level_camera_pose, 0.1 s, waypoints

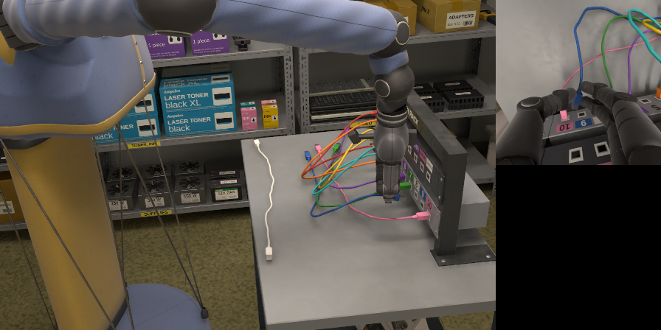R 257 690 1077, 3 100 9, 17 -9 98, 6, tips 0 -15 176, 15 12 177, -15 15 179. Base. Camera 802, -3 49 87, 100 7 0
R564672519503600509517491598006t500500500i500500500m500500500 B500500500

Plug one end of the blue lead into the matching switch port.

R570679520501599512487488598000t500511496i500493497m500488495
